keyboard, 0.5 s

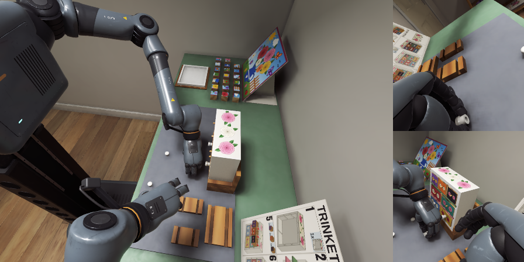R -85 479 183, -18 91 38, 90 -1 44, 74, tips 17 1 124, 28 92 125, 6 92 125, -13 40 66. L -16 683 372, -1 100 0, -17 0 99, 8, tips 16 -33 123, 25 -59 124, 6 -56 124, -13 -41 60. Base. Camera 719, 1 77 64, 100 -2 0

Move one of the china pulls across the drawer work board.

L> r18 x8 ring 0 -1 -2
